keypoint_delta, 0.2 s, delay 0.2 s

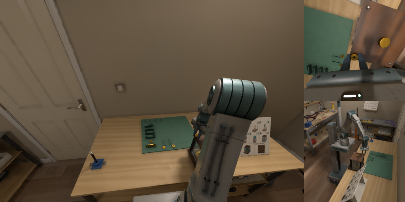R 313 587 457, 0 100 0, 44 0 -90, 23. Base. Camera 811, 0 55 83, 100 0 0

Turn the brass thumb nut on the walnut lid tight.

R500500500534500490466500510 B500500500
